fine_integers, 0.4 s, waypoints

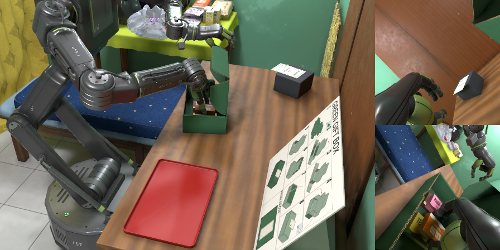R 504 -86 861, 30 7 -95, -22 98 0, 37, tips 15 19 124, 23 71 125, 6 70 125, -10 43 56, -22 42 51. L 517 237 949, 66 28 -69, -72 -2 -70, 24, tips 15 -27 124, 24 -66 125, 6 -67 125, -10 -41 66, -21 -39 60. Base. Camera 762 -1261 1615, -21 79 -57, 96 27 2
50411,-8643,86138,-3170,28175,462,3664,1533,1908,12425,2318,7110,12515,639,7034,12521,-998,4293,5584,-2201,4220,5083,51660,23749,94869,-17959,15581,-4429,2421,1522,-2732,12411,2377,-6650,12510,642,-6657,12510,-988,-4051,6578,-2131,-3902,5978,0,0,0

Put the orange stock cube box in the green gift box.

50604,-8650,84146,-3127,28134,457,2200,1610,3248,12152,2260,6582,12419,619,6289,12311,-1010,4316,5574,-2166,4220,5073,51614,23747,94897,-17945,15579,-4411,2445,1545,-2774,12422,2374,-6590,12588,640,-6609,12591,-991,-4053,6581,-2062,-3910,5986,-10,-4,2
